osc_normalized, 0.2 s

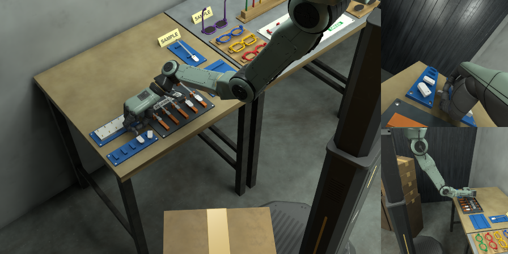R 619 195 5, 8 41 -91, 31 86 42, 0, tips 22 47 129, 25 66 131, 8 54 75, -14 52 67. Base. Camera -288 944 1324, 43 -50 -75, -80 -60 -5

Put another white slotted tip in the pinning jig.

[0.000, 0.002, -0.005, 0.000, 0.000, 0.000, 0.99, -0.006, -0.031, 0.007, -0.005, 0.037, 0.016, 0.000, 0.000, 0.000, 0.000, 0.000, 0.000, 0.000, 0.000, 0.000]
